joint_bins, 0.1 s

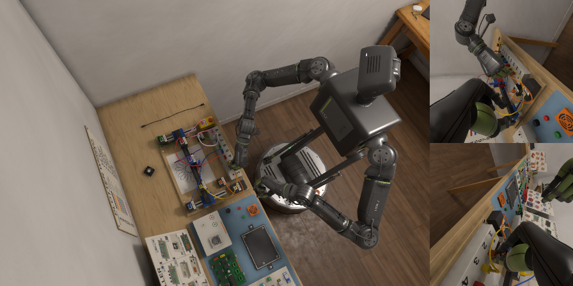R joints 45 33 -54 104 50 -56 -46, 529 -56 73, 60 -4 -80, 2 100 -3, 0, tips 14 40 125, 16 53 126, 7 45 63, -10 43 56, -22 42 51. L joints 49 48 -48 120 62 -57 -46, 497 115 166, 67 -1 -74, 1 100 0, 7, tips 15 -31 124, 15 -62 125, 7 -44 75, -10 -40 66, -22 -39 59. Torso joints 457. Base. Camera 823 289 1424, -19 -33 -92, -91 42 3

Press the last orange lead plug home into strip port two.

129 128 128 128 128 127 128 0 128 128 128 128 128 128 128 128 128 128 128 128 128 128 128 128 128 128 128 128 128 128 18 128 128 128 128 128 128 128 128 128 128 128 128 128 128 128 128 128 128 128
